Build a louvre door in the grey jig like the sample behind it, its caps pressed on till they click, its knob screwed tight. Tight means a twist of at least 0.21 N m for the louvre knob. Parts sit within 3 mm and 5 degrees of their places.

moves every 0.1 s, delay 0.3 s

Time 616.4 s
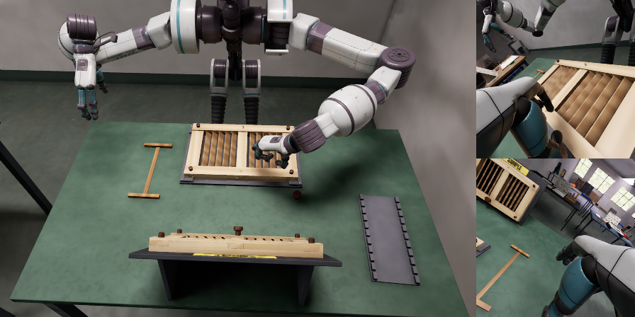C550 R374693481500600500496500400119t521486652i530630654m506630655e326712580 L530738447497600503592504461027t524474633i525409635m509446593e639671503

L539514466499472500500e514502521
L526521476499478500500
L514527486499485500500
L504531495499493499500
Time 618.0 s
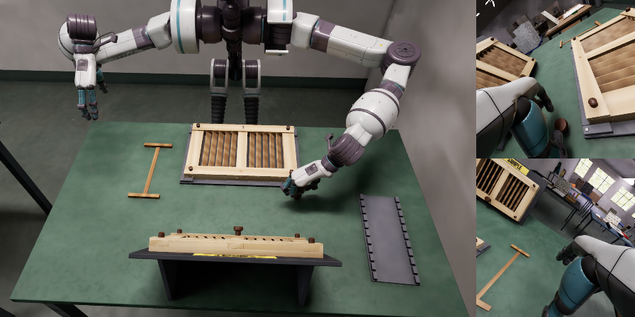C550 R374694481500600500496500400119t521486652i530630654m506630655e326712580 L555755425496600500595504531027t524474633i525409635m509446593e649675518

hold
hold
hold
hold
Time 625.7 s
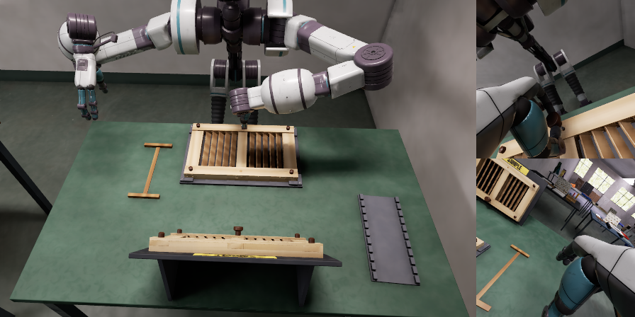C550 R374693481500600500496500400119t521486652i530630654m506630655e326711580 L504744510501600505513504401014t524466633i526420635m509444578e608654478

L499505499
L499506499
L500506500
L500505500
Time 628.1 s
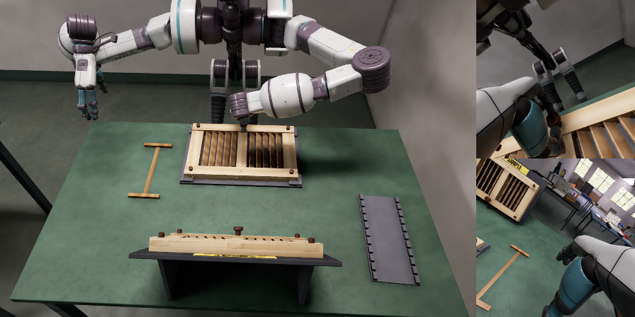C550 R374694481500600500496500400119t521486652i530630654m506630655e326711580 L504748509501600505513505401014t524466633i526420635m509444578e607657477

L500491501
hold
L500497500
hold
hold
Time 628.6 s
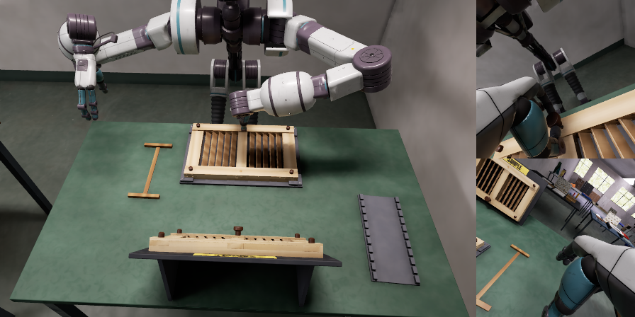C550 R374694481500600500496500400119t521486652i530630654m506630655e326712580 L504746510501600505513505401014t524466633i526420635m509444578e607656477

hold
L500501500
L500503499
L500505499
hold
L499502500
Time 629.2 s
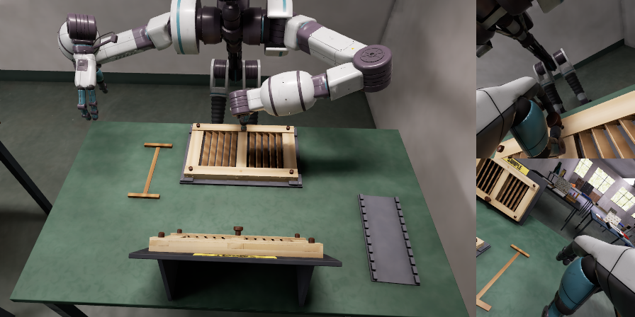C550 R374694481500600500496500400119t521486652i530630654m506630655e326712580 L504746510501600505513505401014t524466633i526420635m509444578e607656477

L499501500
L499502500
L500501501
L501501501
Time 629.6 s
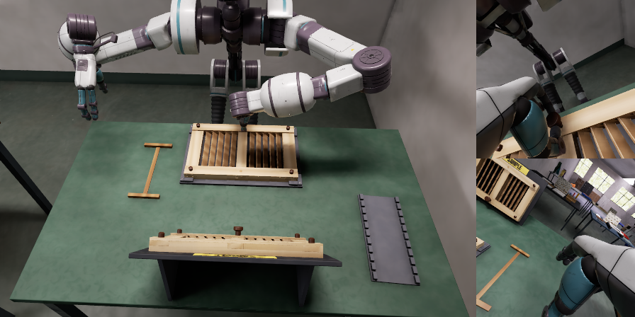C550 R374694481500600500496500400119t521486652i530630654m506630655e326712580 L504747509501600505513505401014t524466633i526420635m509444578e607657477

L502500500
L502501499
L500501498
hold
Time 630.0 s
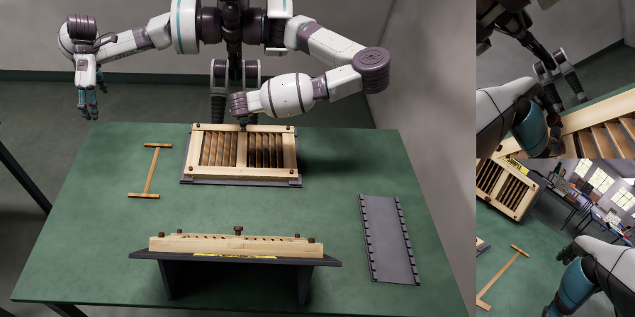C550 R374694481500600500496500400119t521486652i530630654m506630655e326712580 L504748510501600505513505401014t524466633i526420635m509444578e607657477

L499501500
L499502501
L500503501
L500504500
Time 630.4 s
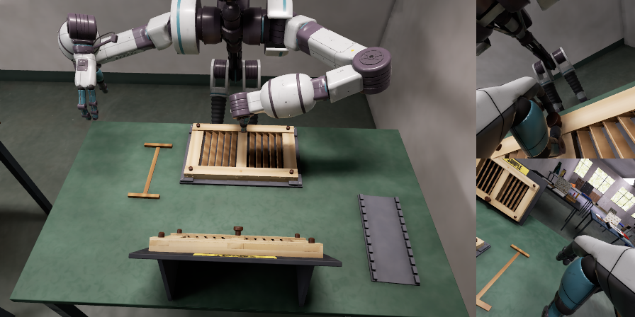C550 R374694481500600500496500400119t521486652i530630654m506630655e326712580 L504748509501600505513505401014t524466633i526420635m509444578e607658477

L500500500
L500499500
hold
hold
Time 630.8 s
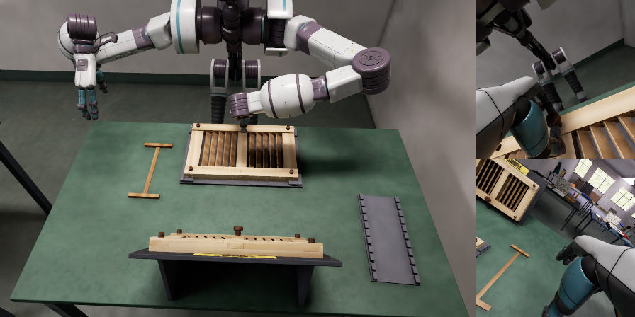C550 R374694481500600500496500400119t521486652i530630654m506630655e326712580 L504749509501600505513505401013t524466633i526420635m509444578e607658477

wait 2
L500497500
L500494500
hold
L500498500
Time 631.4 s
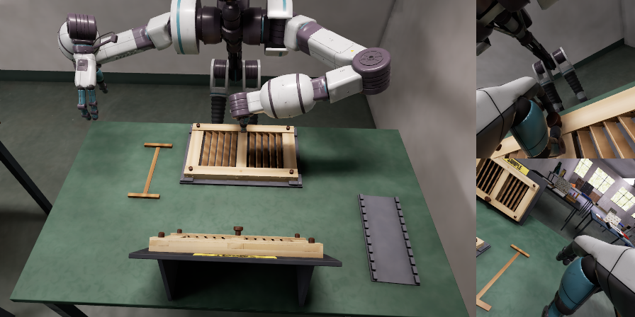C550 R374694481500600500496500400119t521486652i530630654m506630655e326712580 L504748509501600505513505401014t524466633i526420635m509444578e607658477

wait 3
L499500500500499500500
L499501500
hold
L500502500
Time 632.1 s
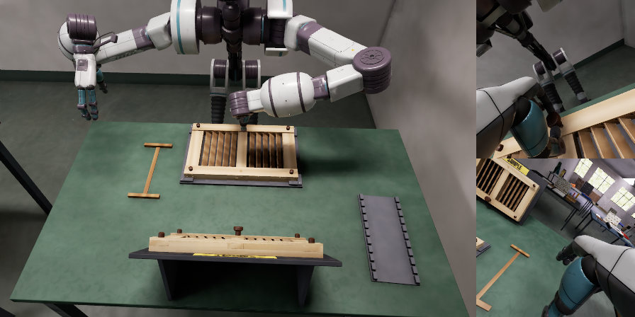C550 R374694481500600500496500400119t521486652i530630654m506630655e326712580 L504747509501600505513505401014t524466633i526420635m509444578e607657477

L499502500
L499502501
L500501501
L501500501
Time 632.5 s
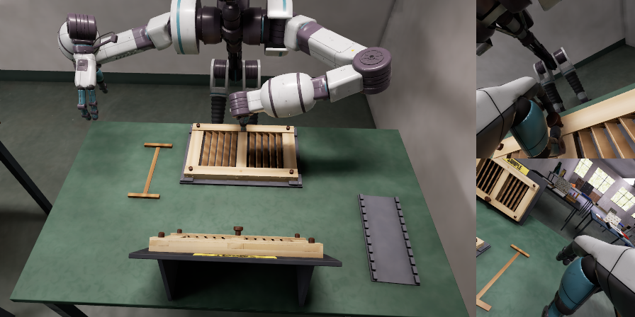C550 R374694481500600500496500400119t521486652i530630654m506630655e326712580 L504747509501600505514505401014t524466633i526420635m509444578e607658477

L502500500
L502501499
L500501498
L499501499
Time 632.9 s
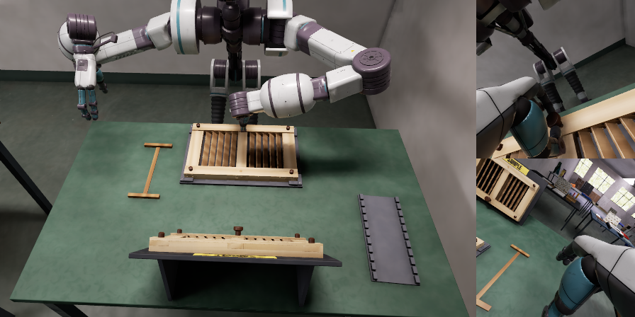C550 R374694481500600500496500400119t521486652i530630654m506630655e326712580 L504748510501600505514505401014t524466633i526420635m509444578e607658477

L499501500
L500502501
L500503501t500494498i502509496
L500504501
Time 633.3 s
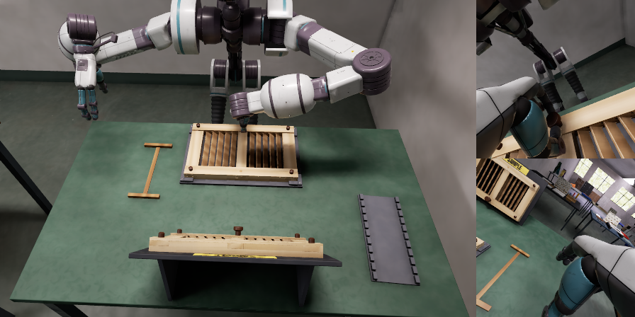C550 R374694481500600500496500400119t521486652i530630654m506630655e326712580 L504748509501600505514505401014t524466633i526420635m509444578e607658477

L500500500
hold
hold
hold
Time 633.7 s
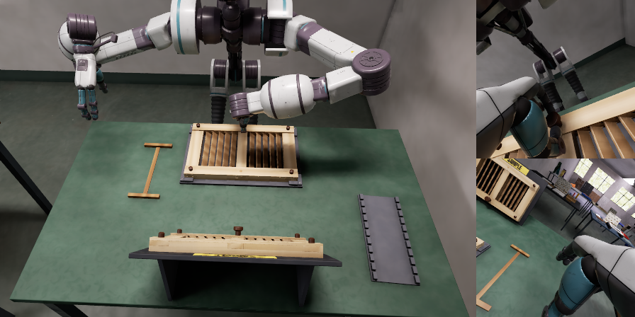C550 R374694481500600500496500400119t521486652i530630654m506630655e326712580 L504749509501600505514505401013t524466633i527420634m509444578e607659477

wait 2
L500496500
L500493500
hold
L500498500
